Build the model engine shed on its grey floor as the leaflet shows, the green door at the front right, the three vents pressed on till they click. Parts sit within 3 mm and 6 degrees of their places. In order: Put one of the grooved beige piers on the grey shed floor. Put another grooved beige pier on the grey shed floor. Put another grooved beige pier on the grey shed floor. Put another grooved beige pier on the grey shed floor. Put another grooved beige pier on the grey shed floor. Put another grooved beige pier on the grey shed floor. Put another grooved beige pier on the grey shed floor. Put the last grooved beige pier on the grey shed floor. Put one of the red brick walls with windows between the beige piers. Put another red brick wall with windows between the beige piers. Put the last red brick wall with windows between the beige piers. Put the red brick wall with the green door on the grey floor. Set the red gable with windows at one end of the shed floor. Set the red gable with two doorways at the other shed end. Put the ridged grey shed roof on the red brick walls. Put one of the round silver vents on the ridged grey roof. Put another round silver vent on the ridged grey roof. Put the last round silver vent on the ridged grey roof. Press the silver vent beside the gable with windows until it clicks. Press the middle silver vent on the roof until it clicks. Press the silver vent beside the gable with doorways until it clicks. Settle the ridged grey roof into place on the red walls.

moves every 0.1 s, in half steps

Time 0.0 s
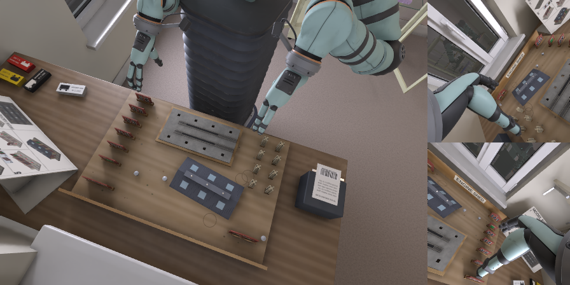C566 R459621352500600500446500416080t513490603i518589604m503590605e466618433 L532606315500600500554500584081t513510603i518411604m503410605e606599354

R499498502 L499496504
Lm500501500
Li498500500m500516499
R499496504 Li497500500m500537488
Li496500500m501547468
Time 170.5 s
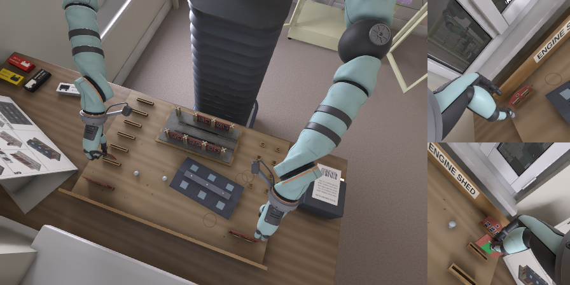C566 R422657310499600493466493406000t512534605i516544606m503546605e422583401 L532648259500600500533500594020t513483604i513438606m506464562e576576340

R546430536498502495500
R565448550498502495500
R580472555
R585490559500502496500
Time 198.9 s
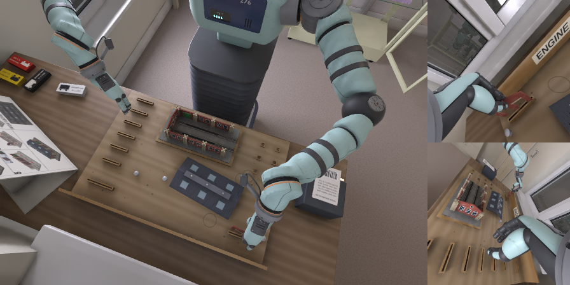C566 R435645344500600500565500424021t512523604i518556606m504556605e389600427 L526657252498600493539508592000t512469605i517460605m503456605e595612323

L499432525499530497500
L495434541499534497500
L494450557499536497500
L492468572501538498500
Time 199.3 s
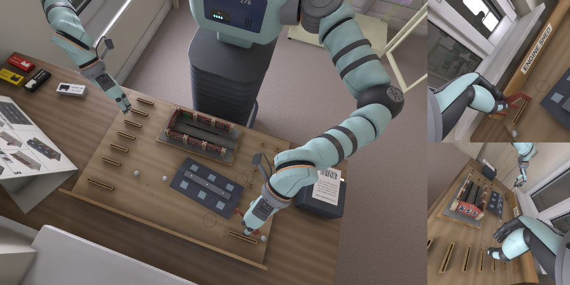C566 R435645344500600500565500424021t512523604i518556606m504556605e389600427 L524645262498600492561508578000t512469605i518459605m503456605e601606324

L492484578501536498500e533484510
L492492580501536498500e530490511
L491496582501536498500
L491498582501536498500
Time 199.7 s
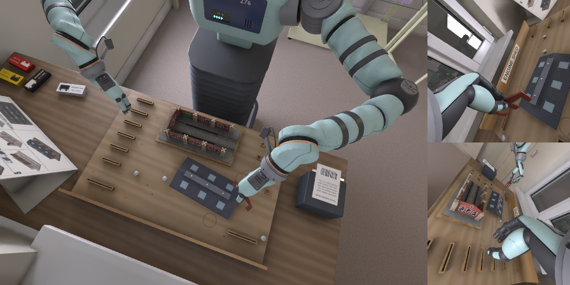C566 R435645344500600500565500424021t512523604i518556606m504556605e389600427 L522643280497600492581507559000t512469605i518459605m503456605e609604327

L491500582501538498500
L491498582501538498500t504486495
L491498582501536498500
L491498582501536498500
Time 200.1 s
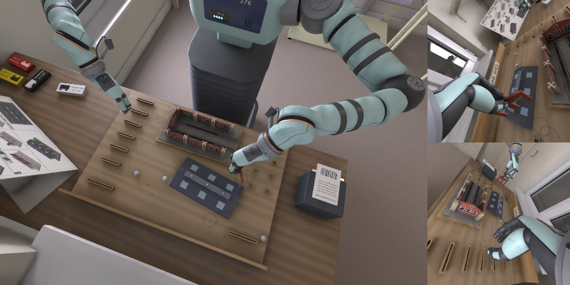C566 R435645344500600500565500424021t512523604i518556606m504556605e389600427 L520644295497600492593506537000t512469605i518459605m503456605e613603330

L491498582501536498500
L489498581501536498500
L489498581499536497500
L491498582499536497500
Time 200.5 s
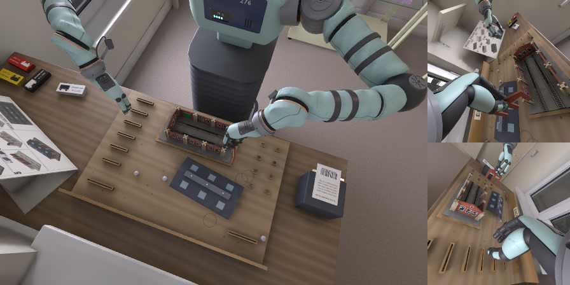C566 R435645344500600500565500424021t512523604i518556606m504556605e389600427 L518643315496600491600504507000t513469605i518459605m503456605e615603330

L492498578501536498500
L492502572501534498500
L495512549501526498500
L497522525501518498500
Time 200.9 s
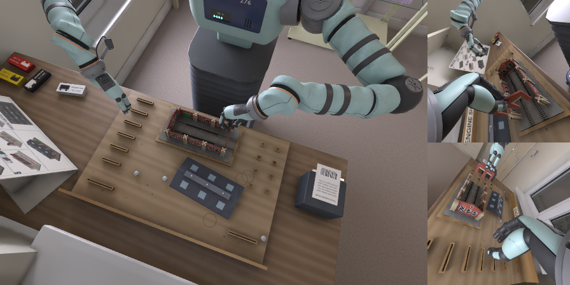C566 R435645344500600500565500424021t512523604i518556606m504556605e389600427 L516646327496600492599503485000t513469605i518459605m503456605e613605330

L501518509
L500510504
hold
L501498503500502500500
